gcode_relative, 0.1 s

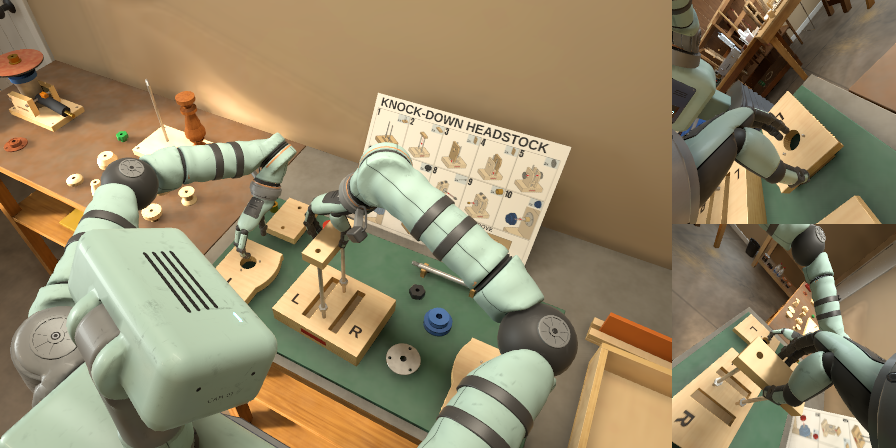R 459 53 256, 1 -1 -100, 6 100 -1, 37, tips 13 15 104, 21 65 105, 6 65 105. L 499 276 76, 0 0 -100, 100 1 0, 55, tips 13 -6 105, 20 -73 106, 6 -73 105. Base. Camera -19 -259 908, 57 36 -74, 50 -87 -3

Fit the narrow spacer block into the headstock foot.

T1 G91 G1 X-0.3 Y-0.4 Z-2.9 A0.0 B0.2 C-0.2 S22.5
T2 G91 G1 X0.0 Y0.0 Z0.0 A0.0 B0.0 C0.0 S54.7
